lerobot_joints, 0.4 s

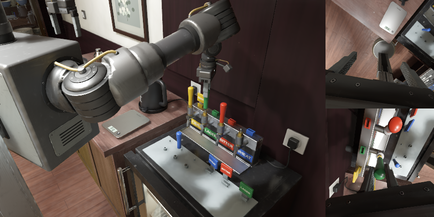R joints 107 27 -123 72 -70 22 38, 626 -317 286, 0 0 -100, -99 -12 0, 25. L joints 169 15 -144 121 -33 54 -172, 384 185 559, 0 0 -100, 0 -100 0, 110. Torso joints 937. Base. Camera -228 -616 766, 72 45 -53, 50 -86 -4
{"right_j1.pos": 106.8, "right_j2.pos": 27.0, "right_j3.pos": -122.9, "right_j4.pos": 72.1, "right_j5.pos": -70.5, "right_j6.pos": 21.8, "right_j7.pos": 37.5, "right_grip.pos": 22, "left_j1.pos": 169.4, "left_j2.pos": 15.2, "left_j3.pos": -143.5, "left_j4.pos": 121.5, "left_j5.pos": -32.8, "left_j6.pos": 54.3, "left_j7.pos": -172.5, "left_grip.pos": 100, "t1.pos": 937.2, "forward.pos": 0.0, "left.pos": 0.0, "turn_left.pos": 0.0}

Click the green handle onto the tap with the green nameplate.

{"right_j1.pos": 105.7, "right_j2.pos": 27.1, "right_j3.pos": -122.8, "right_j4.pos": 72.1, "right_j5.pos": -69.7, "right_j6.pos": 21.0, "right_j7.pos": 37.7, "right_grip.pos": 14, "left_j1.pos": 169.4, "left_j2.pos": 15.2, "left_j3.pos": -143.5, "left_j4.pos": 121.4, "left_j5.pos": -32.8, "left_j6.pos": 54.3, "left_j7.pos": -172.5, "left_grip.pos": 100, "t1.pos": 937.2, "forward.pos": 0.0, "left.pos": 0.0, "turn_left.pos": 0.0}
